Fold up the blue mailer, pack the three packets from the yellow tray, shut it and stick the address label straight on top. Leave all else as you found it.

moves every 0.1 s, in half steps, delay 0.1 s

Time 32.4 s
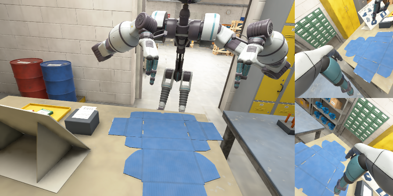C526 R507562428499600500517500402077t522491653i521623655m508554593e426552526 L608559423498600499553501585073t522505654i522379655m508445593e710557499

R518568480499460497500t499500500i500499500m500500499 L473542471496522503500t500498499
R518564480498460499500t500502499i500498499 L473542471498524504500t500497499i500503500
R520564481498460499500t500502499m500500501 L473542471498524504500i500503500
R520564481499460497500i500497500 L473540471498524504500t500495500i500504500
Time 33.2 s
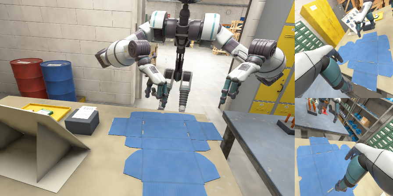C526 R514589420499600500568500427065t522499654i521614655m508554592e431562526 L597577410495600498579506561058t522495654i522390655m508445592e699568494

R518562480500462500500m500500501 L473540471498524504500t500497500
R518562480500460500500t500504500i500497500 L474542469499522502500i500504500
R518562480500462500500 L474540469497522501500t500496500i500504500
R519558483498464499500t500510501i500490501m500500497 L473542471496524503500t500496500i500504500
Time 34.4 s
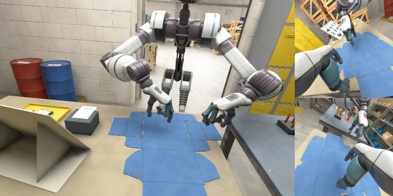C526 R520606415500600500590500457056t521505654i521610655m508554593e440567519 L580602392489599499598511514035t523481642i524405639m508445592e674578480

L474538472499524502500t502495491i501503496
L478534474499522502500t500497500i500503500
L484522484t501494500i501507498m500500497
L493510496497504501500t500499498i500500499m500500501
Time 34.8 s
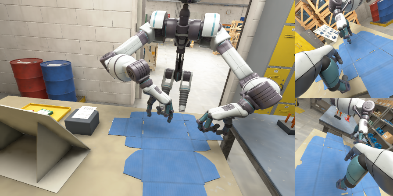C526 R520606415500600500590500457057t521505653i521611655m508554593e440567519 L576609387487599501599513500028t524475637i525410636m509445592e665579475

R500500500 Lt501497496i501502498m500501500
Lt500502498i499497501m500500502
hold
hold
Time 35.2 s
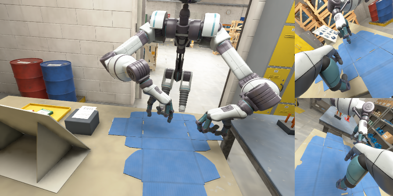C526 R520606415500600500590500457057t521505653i521611655m508554593e440567519 L576609387487599500599513500027t524475633i525409635m509446593e666579475

Li500499500
R498500499
hold
R500500500
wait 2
R502538501 L497534501
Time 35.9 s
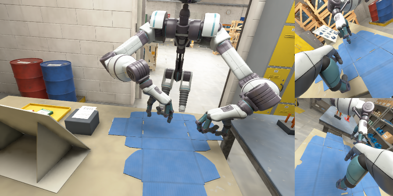C526 R520607415500600500590500457057t521505653i521611655m508554593e440567519 L576609387487599500599513500028t524475633i525409635m508446593e666579475

R502574501 L495566502
R502582501 L492576502
R501558498 L494556499
R500540500 L496540500
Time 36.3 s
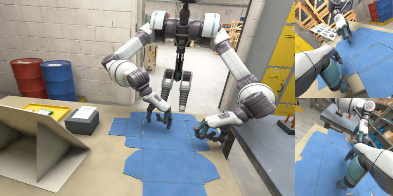C526 R520619415500600500590500457057t521505653i521611655m508554593e443572521 L575620387487599500599513500028t524475633i525409635m508446593e663583478

R500536504 L496532503
R498536504 L496518500
Rt501501501 L497510496501500498500
hold
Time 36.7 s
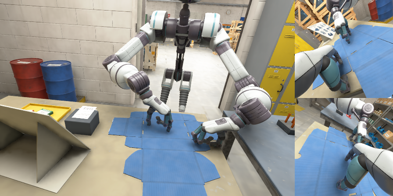C526 R520620415499600499590500457058t520504653i520611654m508554593e443573521 L574625388487599500599513500028t524475633i525409635m508446593e662584478

hold
R496538503t502501501 L490504497
Ri501500500 L481504497
L475504495
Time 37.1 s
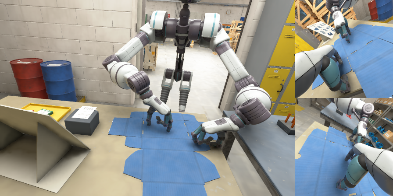C526 R520620415499600499590501457058t520505653i521610654m508554593e443573521 L573625388488599500599512500028t524475633i525409635m508446593e661584478

Rt503502500i502501500 L478504495
L481504497
L486504497500500504500t499497499
L490500497500500516500
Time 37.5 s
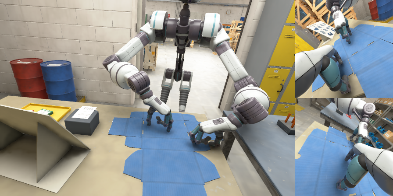C526 R521620415499600499590500457058t521504653i521610654m508554593e443573521 L572625388488599500599512500031t525479635i525409635m508446593e660585478

Rt503504501i502502501 L495492497501502530500t499495498
L497486496502502538500
L497484496501500539500t500494497
Rt502504501 L493476496502500538500
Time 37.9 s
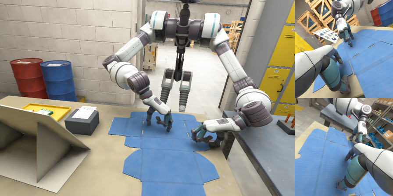C526 R520620415499600499590500457058t521504653i521610655m508554593e443573521 L572622388469595500595531500031t524478635i525408635m508446593e661589482

Rt502505501 L488468498501500530500t500494496
L473460499501500519500
R498538504t501504500i501499500 L457458499502500505500
Rt500507500i500495500m500500497 L441464499500502491500t500498500
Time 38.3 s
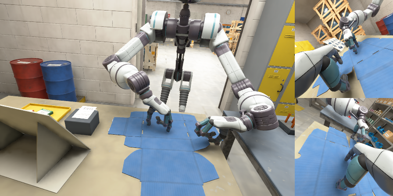C526 R520620415499600499590500457058t521504653i521610655m508554593e443573521 L570614388453588500588547500026t524473630i525408635m508446593e660591483

Rt500511500i501490500m500499496 L429476500500502479500
Ri501491501 L423494499501500473500t501502503e470472459
Rt501509501i502494501m500500496 L420512497500500470500t501504504e461472458
Rt501507501i501495501m500500496 L424532497500500468500t501506506
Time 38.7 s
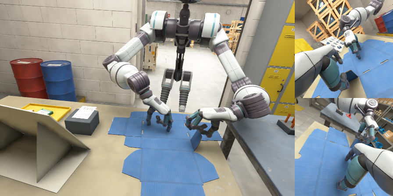C526 R520620415499600499590500457058t520504653i520610654m508554589e443573521 L557608388467594500594533500022t523469628i525408635m508446593e654585475

Rt501505500i501496500m500500496 L429550497500500468500t501508507
Rt501504500i501497500m500501497 L438546496500500475500t501504503
Rm500501500 L451544498499500481500
Ri501498501m500500502 L465546497
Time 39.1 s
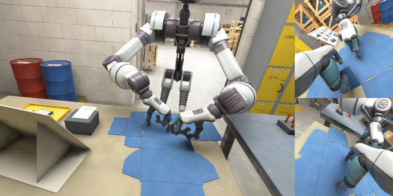C526 R520620415499600499590500457059t521503653i520610654m509554584e443573521 L544617388487599500599513499029t524476635i525408635m508446593e644582469

Rt500504501i501499501m500500503 L475540495499500502500t500501500
Rm500500503 L487528495t500500499
Rm500500503 L496508495t499500499
Rt500503500 L512476495t499499499
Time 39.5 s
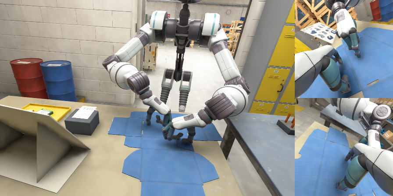C526 R520620415499600499590500457059t521503653i520610655m508554588e443573521 L540622388488599500599512499030t525477634i525408635m508446593e641584470

Rt501503500m500500502 L525452496
Rt501504500i501499500m500500501 L540442494t500499499
L549446495
Rt500503501 L557448500
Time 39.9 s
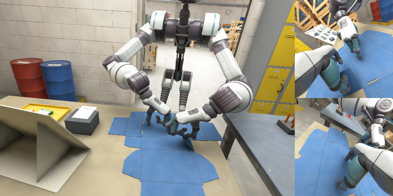C526 R520620415500600499590500457059t521503652i520610654m508554590e443573521 L546613388488599499599512499029t524476633i525408635m508446593e648581469

L564448508
L575462525
Ri501500500m500500501 L584476542
L587498557e596502549
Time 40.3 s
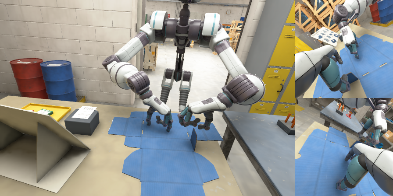C526 R520620415499600500590500457059t521503653i520610654m508554590e443573521 L561602392488599499599512500029t524476633i525408635m508446593e662579474

L578512566
L553530577
L528544591
Ri501500501 L509552599
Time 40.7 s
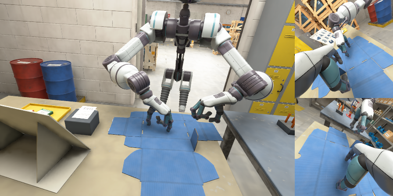C526 R520620415499600500590501457059t521503653i520610654m508554591e443573521 L574604408488599499599512500029t524476633i525408635m508446593e679582487

L504552600
L503552602
Rm500500501 L505552599
L503552591
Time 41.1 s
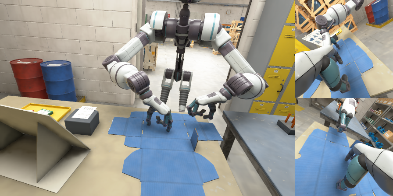C526 R520620415499600499590500457058t521503653i520610655m508554591e443573521 L575614430488599499599512499029t524476633i525408635m508446593e689585501

Ri501499500 L500550575
Rt501504500m500500499 L495548545
Rm500500498 L495542518
L496528500
